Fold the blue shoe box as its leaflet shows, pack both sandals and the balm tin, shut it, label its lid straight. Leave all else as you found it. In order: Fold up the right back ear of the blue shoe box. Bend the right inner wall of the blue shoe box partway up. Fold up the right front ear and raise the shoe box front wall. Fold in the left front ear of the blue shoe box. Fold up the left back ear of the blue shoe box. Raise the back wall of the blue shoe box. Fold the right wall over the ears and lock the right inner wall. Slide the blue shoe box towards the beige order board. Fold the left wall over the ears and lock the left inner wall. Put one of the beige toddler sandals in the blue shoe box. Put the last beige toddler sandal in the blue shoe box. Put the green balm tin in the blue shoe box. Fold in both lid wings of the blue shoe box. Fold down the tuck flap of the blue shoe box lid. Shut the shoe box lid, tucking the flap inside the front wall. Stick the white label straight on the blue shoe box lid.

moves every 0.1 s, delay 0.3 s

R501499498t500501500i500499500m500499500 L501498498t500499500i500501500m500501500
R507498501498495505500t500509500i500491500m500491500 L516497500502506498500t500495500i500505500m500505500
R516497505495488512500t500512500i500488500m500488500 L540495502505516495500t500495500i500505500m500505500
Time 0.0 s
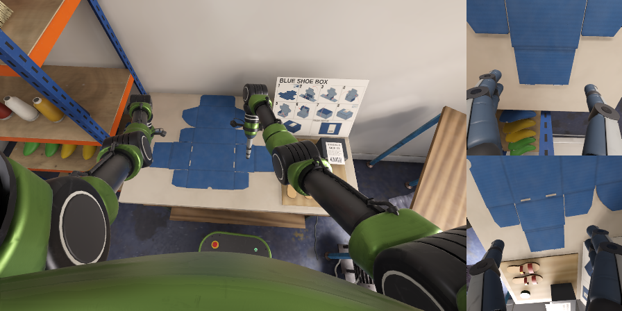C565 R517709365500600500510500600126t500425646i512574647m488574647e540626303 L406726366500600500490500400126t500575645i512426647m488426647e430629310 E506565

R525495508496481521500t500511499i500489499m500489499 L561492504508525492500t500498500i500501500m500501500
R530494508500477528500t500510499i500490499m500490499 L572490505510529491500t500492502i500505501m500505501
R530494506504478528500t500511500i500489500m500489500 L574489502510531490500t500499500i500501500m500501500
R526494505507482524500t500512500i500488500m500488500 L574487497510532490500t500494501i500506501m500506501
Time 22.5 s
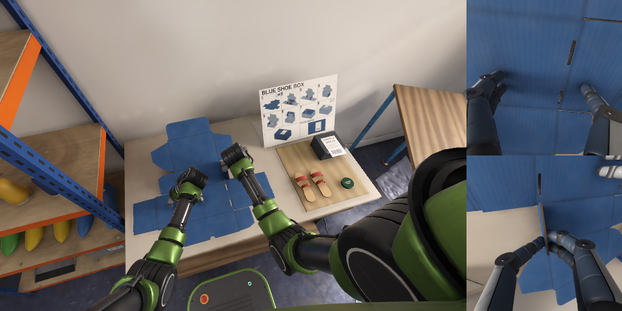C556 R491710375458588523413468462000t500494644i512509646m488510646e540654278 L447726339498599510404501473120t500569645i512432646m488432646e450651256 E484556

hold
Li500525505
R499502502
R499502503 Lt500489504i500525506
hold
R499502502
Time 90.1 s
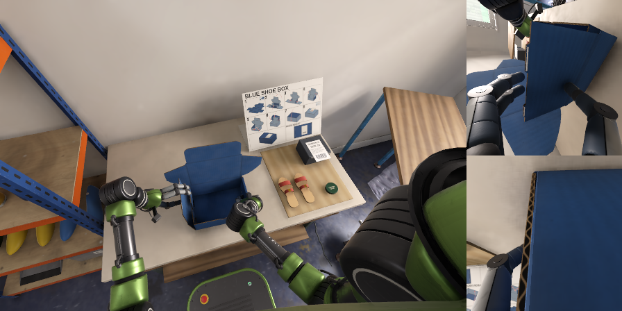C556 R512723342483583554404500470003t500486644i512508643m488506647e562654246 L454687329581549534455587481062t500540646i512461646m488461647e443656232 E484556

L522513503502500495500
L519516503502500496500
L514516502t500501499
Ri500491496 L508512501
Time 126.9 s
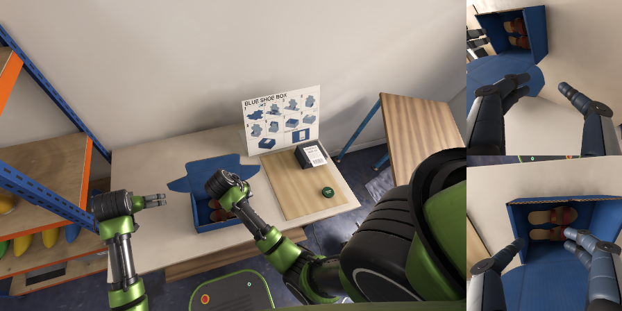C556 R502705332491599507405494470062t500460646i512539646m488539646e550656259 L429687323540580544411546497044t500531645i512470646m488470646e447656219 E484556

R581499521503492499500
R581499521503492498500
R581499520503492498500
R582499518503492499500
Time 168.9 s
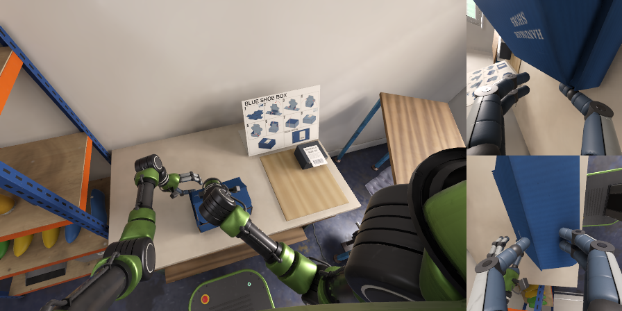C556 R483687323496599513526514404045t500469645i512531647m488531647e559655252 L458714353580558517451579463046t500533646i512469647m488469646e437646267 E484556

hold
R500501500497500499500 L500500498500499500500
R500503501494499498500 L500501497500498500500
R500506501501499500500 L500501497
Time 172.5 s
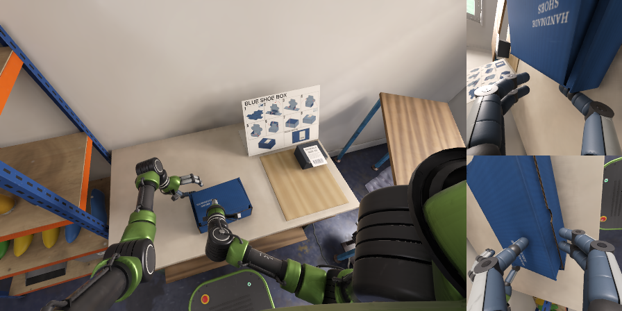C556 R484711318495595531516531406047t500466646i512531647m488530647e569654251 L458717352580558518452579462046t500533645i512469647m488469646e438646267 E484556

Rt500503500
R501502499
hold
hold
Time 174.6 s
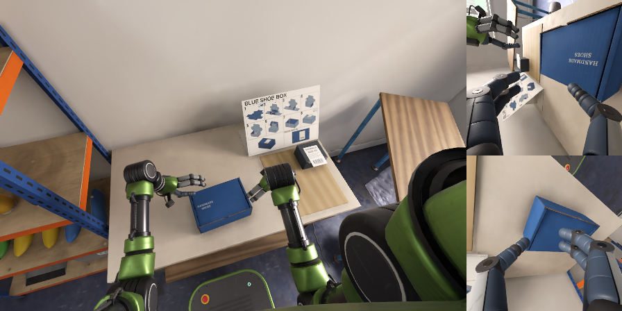C556 R525696340457590501437470428046t500468646i512531647m488531647e553655243 L464692340582553520449585487075t500547645i512454647m488454646e441654246 E484556

R566500528496538521500
R566500527497538521500
R565500527498537520500
R564502526499537520500
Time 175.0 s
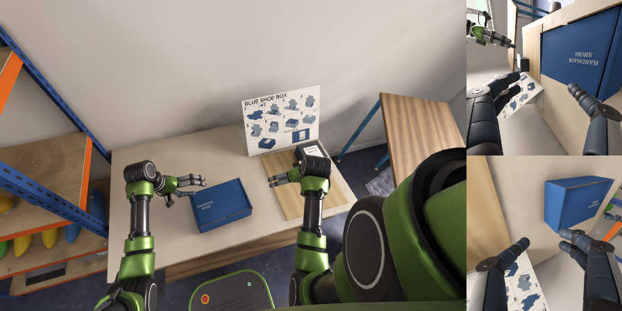C556 R546695351439578516423448463046t500468646i512531647m488531647e549656251 L464692340583553520449585487075t500547645i512454647m488454646e441654246 E484556

R562505525500537520500
R560510525501538521500
R558515524502538521500
R555521523503538521500
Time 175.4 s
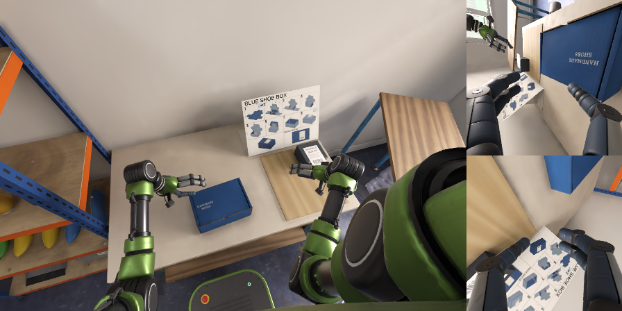C556 R568695361434562542431428498046t500468646i512531647m488531647e552656261 L464692340583553520449585487075t500547645i512454647m488454646e441654246 E484556

R552525522504537520500
R550528522505537520500
R546528521505535518500
R532520514504526513500
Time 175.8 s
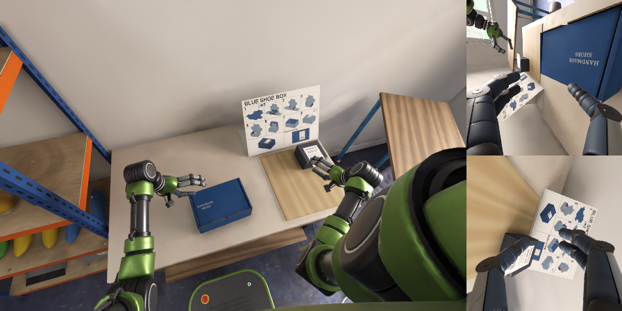C556 R586699370443548567453414521046t500468646i512531647m488531647e558655268 L464692340583553520449585487075t500547645i512454647m488454646e441654246 E484556

hold
hold
R499499499
hold
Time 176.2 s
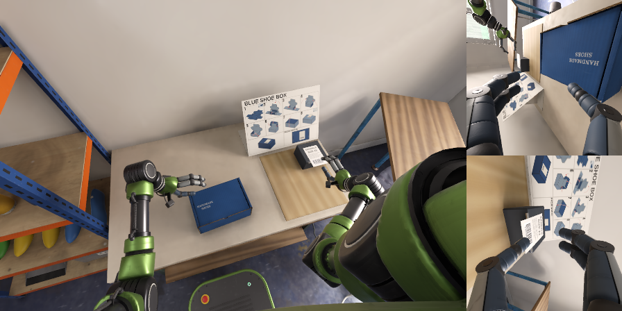C556 R604708379467533589486406530046t500468646i512531647m488531647e563654272 L464692340583553520449585487075t500547645i512454647m488454646e441654246 E484556

hold
hold
hold
R499498500 L499499498
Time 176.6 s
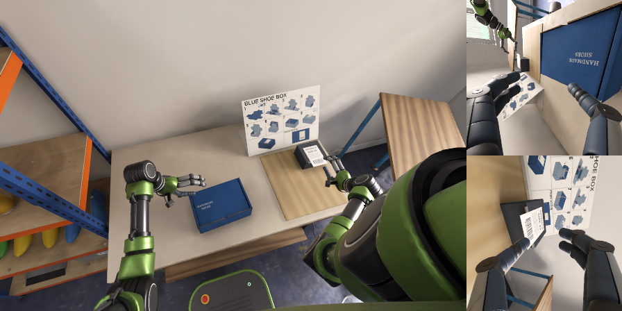C556 R606709380473531591491405530046t500468646i512531647m488531647e563654272 L464692340583553520449585487075t500547645i512454647m488454646e441654246 E484556

hold
hold
R499499499
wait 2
R499514499505500502500t500509500i500492500m500492500
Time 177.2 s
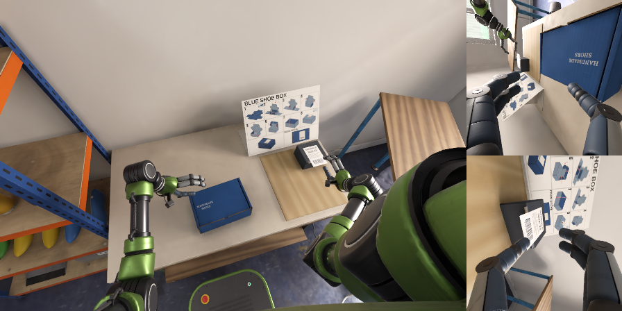C556 R606709380473531591491405530046t500468646i512531647m488531647e563654272 L463692340583553520449585487075t500547645i512454647m488454646e441654245 E484556

R500529500510500503500t500503499i500498500m500498500
R499535505512500503500t500511497i500492498m500491498
R498528511509500502500t500505500i500495500m500495500
R495517518505500501500
R493509520t500501501i500497501m500497501
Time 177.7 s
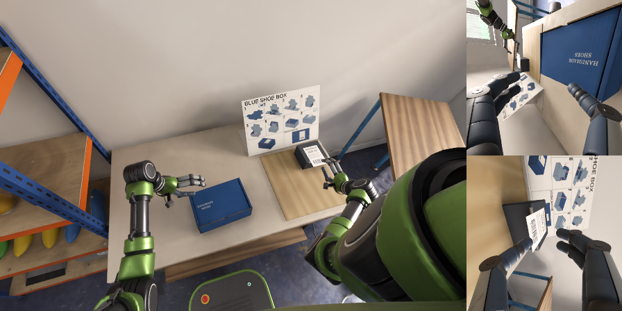C556 R606715381472524593493403523037t500473645i512527647m488527647e564654273 L463692340583553520449585487075t500547645i512454647m488454646e441654246 E484556

R494503516t500504499i500497499m500497499
Rt500513495i500491497m500490497
Rt500502500i500498500m500498500
Rt500505499i500495499m500495499
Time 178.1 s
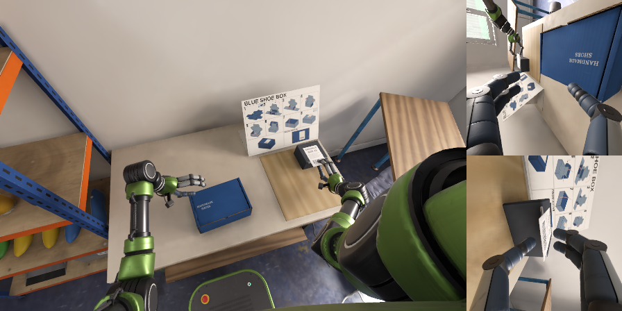C556 R604721386471518594495402517026t500478645i512522647m488521647e569652279 L463692340582553520449585487075t500547645i512454647m488454646e441654245 E484556

Rt500493503i500503502m500504502
hold
hold
Rt500504500i500496500m500496500
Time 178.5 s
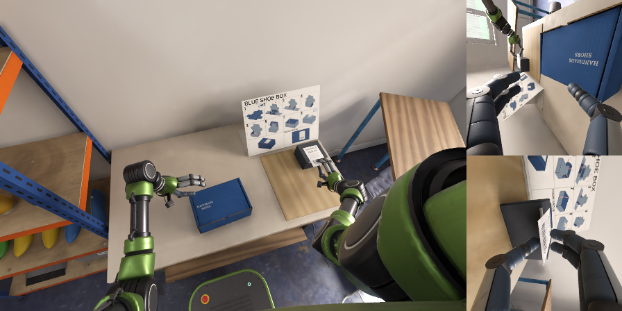C556 R604721388472518594495402517014t500485644i512517645m488516645e570651281 L463692340583553520449585487075t500547645i512454647m488454646e441654245 E484556

Rt500505500i500495500
Rt500505500i500495500m500495500
Rt500505500i500495500m500495500
Rt500505500i500495500m500495500
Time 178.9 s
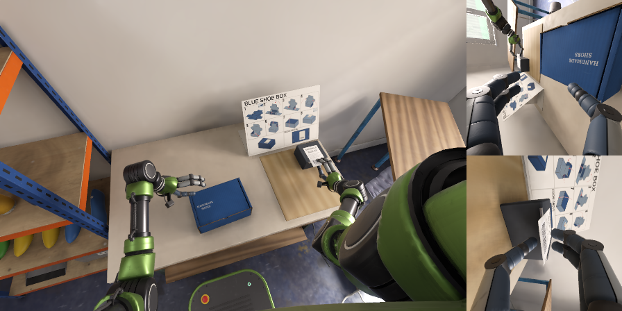C556 R604721388472518594495402517018t500482645i512518647m488517647e570651281 L463692340583553520449585487075t500547645i512454647m488454646e441654245 E484556

Rt500505500i500495500m500495500
Rt500505500i500495500m500495500
Rt500505500i500495500m500495500
Rt500505500i500495500m500495500
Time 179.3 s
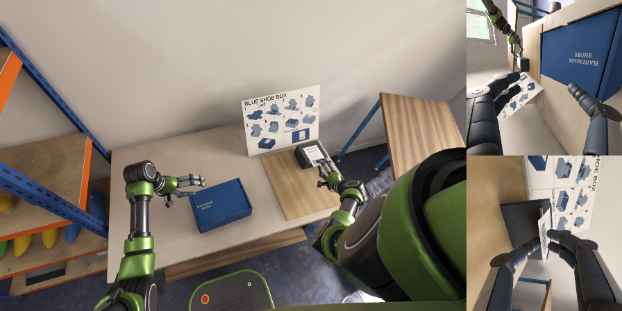C556 R604721388472518594495402517006t500488645i512512647m488512647e570651281 L463692340583553520449585487075t500547645i512454647m488454646e441654245 E484556

Rt500502499i500498499m500498499
Rt500505497i500496498m500496498
Rt500506496i500495497m500495497
Rt500507497i500494498m500494498
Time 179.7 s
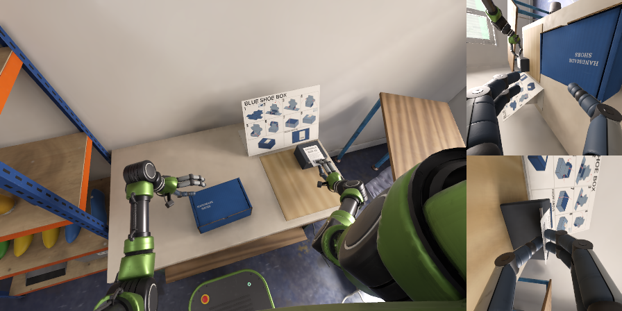C556 R604721388472518594495402517000t500492646i512508647m488508647e570651281 L463692340583553520449585487075t500547645i512454647m488454646e441654245 E484556

Ri500495498m500495498
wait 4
R500499498
hold
hold
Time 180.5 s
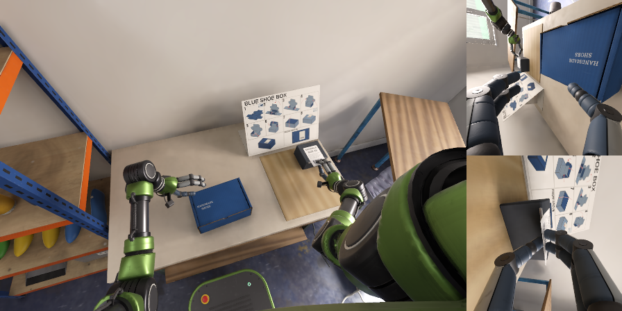C556 R604721388472518594495402517000t500493645i512507647m488507647e570651281 L463692340583553520449585487075t500547645i512454647m488454646e441654245 E484556

R500485497
R500470497
R499452496497500499500
R494443494495500499500
R475446496492500498500
R453457499491499497500
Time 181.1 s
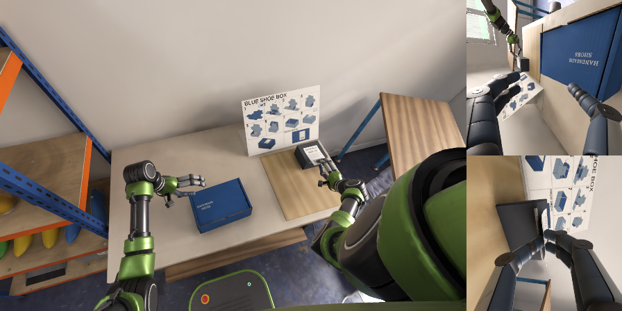C556 R604718387472518594495402517000t500493645i512507647m488507647e568652279 L463692339583553520449585487075t500547645i512454647m488454646e441654245 E484556

R433471502491499497500
R423481503491498497500
R418487502492498498500
R418489501492498498500
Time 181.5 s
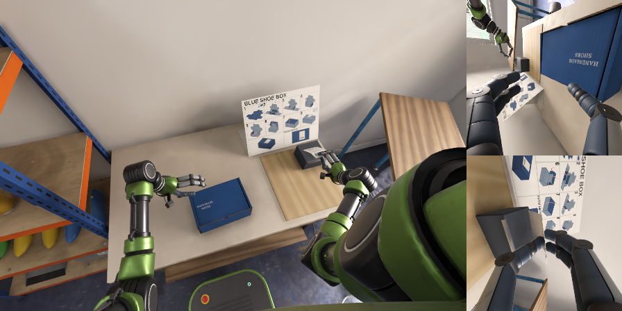C556 R597701387472527592492404526000t500494645i512507647m488507647e560655272 L463692340583553520449585487075t500547645i512454647m488454646e441654246 E484556

R418491497493498498500
R419492491494498498500
R420493482496498499500
R422495473497498499500
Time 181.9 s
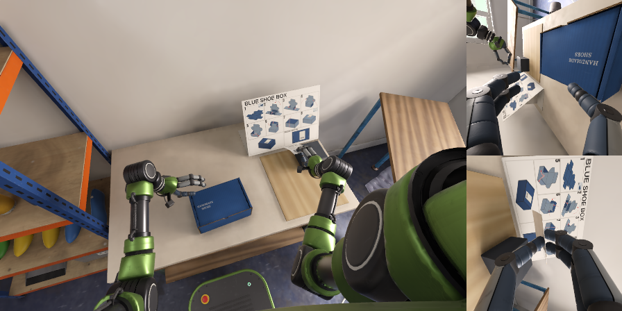C556 R574696387472536589489407535000t500494645i512507647m488507647e553656264 L464692340583553520449585487075t500547645i512454647m488454646e441654245 E484556

R425496466
R427496462500498500500
R430497458500498501500
R434497455
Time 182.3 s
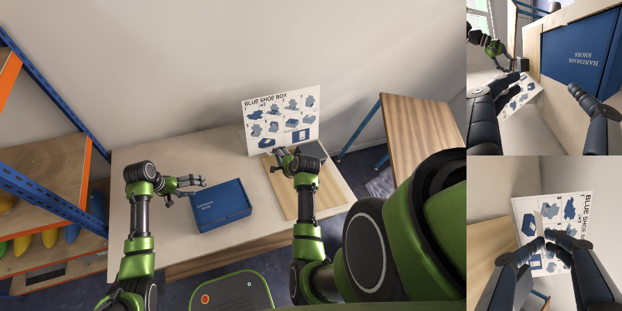C556 R547694383472543586486410541000t500494645i512507647m488507647e550656255 L464692339583553520449585487075t500547645i512454647m488454646e441654245 E484556

R440498450500498501500
R446498446
R451499442500497501500
R455499440
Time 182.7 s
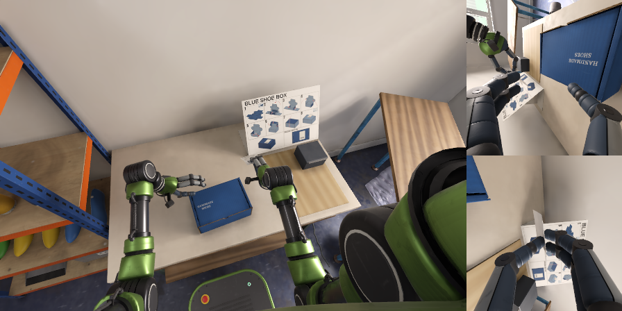C556 R520693368471545585485410542000t500494645i512507647m488507647e554655245 L464692340583553520449585487075t500547645i512454647m488454646e442654246 E484556

R458499439
R461499442
R473499458
R486500478500499500500
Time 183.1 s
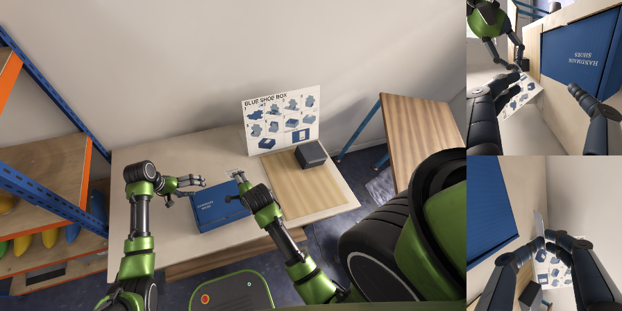C556 R502692349469544584484410542000t500494645i512507647m488507647e564653238 L464692340583553520449585487075t500547645i512454647m488454646e442654246 E484556

R496500493
hold
hold
R499505499 L508501502
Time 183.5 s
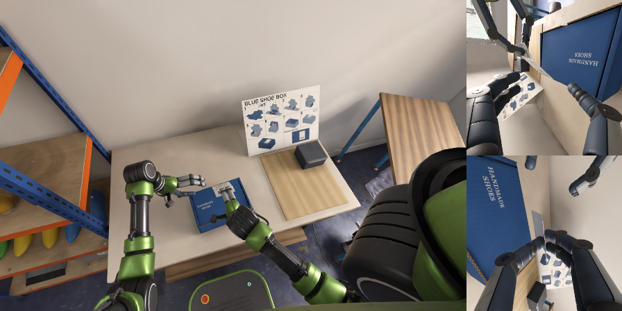C556 R492692334469544584484410541000t500494645i512507647m488507647e573651240 L463692340583553520449585487075t500547645i512454647m488454646e441654246 E484556

R499511499500501500500 L516503504
R499516499 L522504507
R500517500 L524505507
R500515500499500499500 L524505507
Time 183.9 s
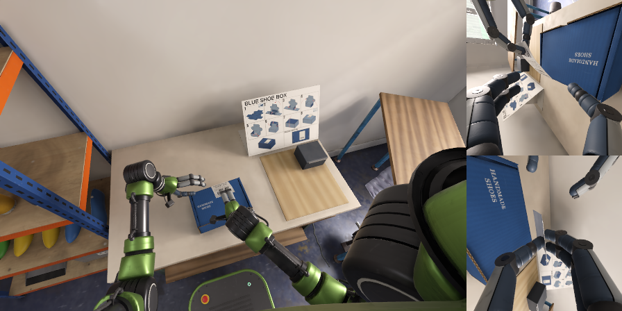C556 R492692334468544584484410541000t500494645i512507647m488507647e574651240 L464692340583553520449585487075t500547645i512454647m488454646e442654246 E484556

R500513499497500499500 L524505506
R502514494492500497500 L524505506
R503516490488500495500 L524504507500501500500
R504518488486500495500t500504499i500494498m500494498 L524504507
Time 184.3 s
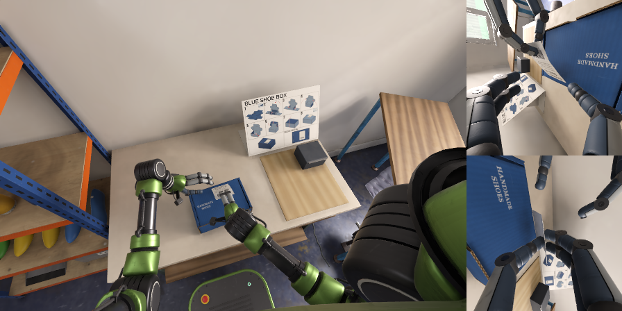C556 R491698334469545584484410542000t500494645i512507647m488507647e573651240 L472694343583553520449585488075t500547645i512454647m488454646e443653248 E484556

R503518489487500495500 L523505507
R503517492490500496500 L522508506
R503514493492500497500 L521511504
R501509496495500498500 L521513503
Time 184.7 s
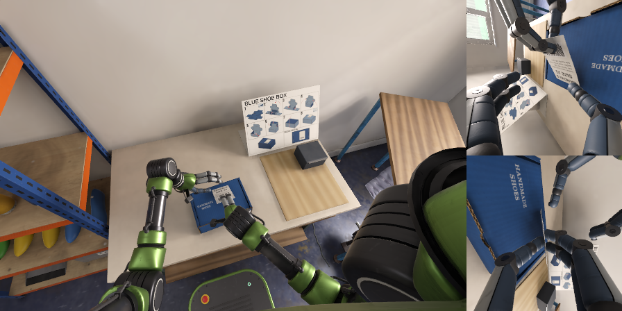C556 R492704331471555578480417551000t500493645i512507647m488507647e571652242 L480696346583553519449585488075t500547645i512454647m488454646e444653251 E484556

Rt500506498i500495498m500495498 L519514502
L513514501
L507515500
L502515498
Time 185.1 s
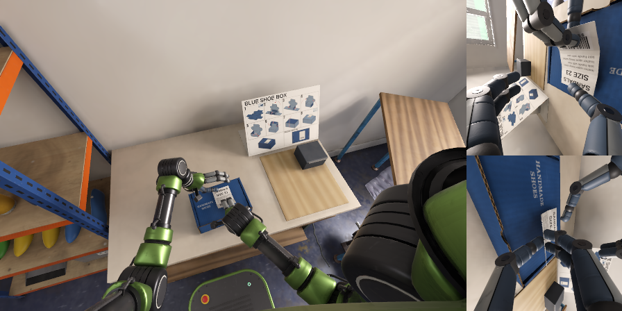C556 R493709329474564572477423560000t500493646i512507647m488506647e569653242 L487699348583553519449585488075t500547645i512454647m488454646e446652253 E484556

L501514498
L500510498
hold
Lt500507500
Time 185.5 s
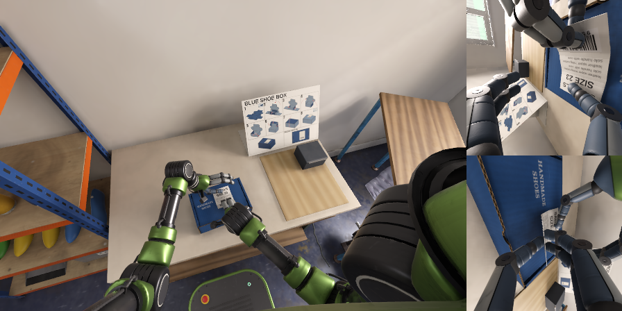C556 R493710329474565572476424560000t500493646i512507647m488507647e568653243 L491705348583553519449585488075t500547645i512454647m488454646e447652254 E484556

L501503498500500500500t500510500
Lt500511501
Lt500513501
Lt500514500
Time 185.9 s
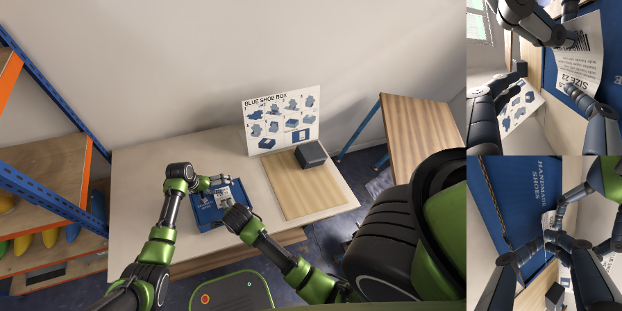C556 R493710329474565572476424560000t500493646i512507647m488507647e568653243 L491706349582553519448585488068t500540645i512454647m488454646e447652254 E484556

Lt500515500
R501500499 Lt500516500
Lt500517499
R502500500 Lt500518499
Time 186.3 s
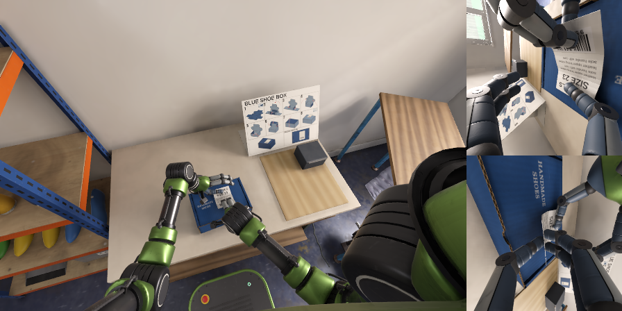C556 R493710329474565572477424560000t500493646i512507647m488507647e568653243 L490706348582554520448584488069t500541645i512454647m488454646e447652254 E484556

R501500500 Lt500519499
Lt500520499
Lt500521498
Lt500522498
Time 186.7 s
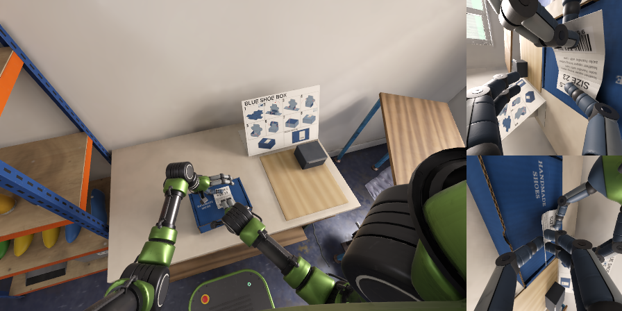C556 R493710329474565572477424560000t500493646i512507647m488507647e568653243 L491706349582553520448585488070t500542646i512454647m488454646e447652254 E484556

R500499500498500500500t500503499i500497499m500498499 L500505500t500522498
R500499501496500499500t500501500i500499500m500499500 L499506502t500523497
R500498502492500497500t500498500i500502500m500502500 L498505504
R499498504488500495500t500497500i500503500m500503500 L497505506t500524497
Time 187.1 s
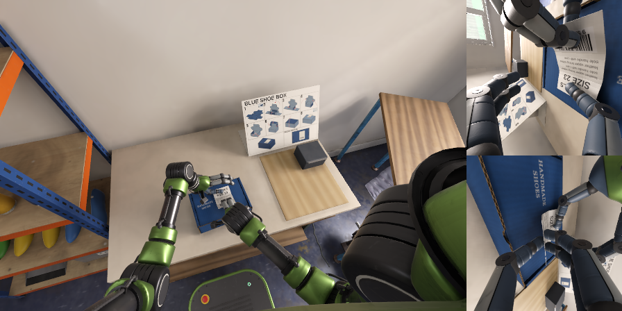C556 R493710329474565572477424560000t500493646i512507647m488507647e568653243 L491706349582553520448585488071t500543646i512454647m488454646e447652254 E484556

R498499506485500494500t500496500i500504500m500504500 L498505505t500525497
R498499506483500494500t500492500i500508500m500508500 L499506499t500524497
R497500506483500494500t500490499 L501506494t500525497
R498500505483500493500t500491499 L503507488
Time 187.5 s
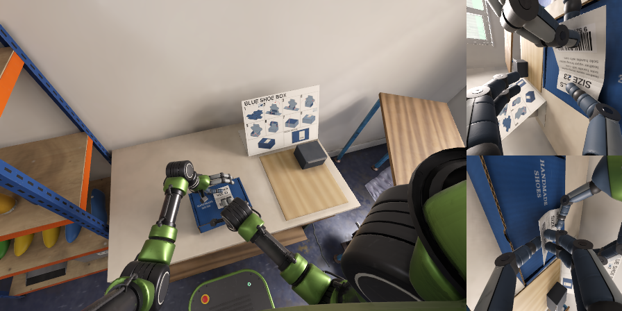C556 R493709330476571567474429566000t500491646i512508647m488508647e564654246 L490705350582553520448585488073t500544645i512454647m488454646e447651257 E484556

R498500504485500494500t500495499 L505507485
R499500502488500496500t500501500 L505509483t500524497
R500500499492500498500 L505509484
R501501497 L504509486t500524496
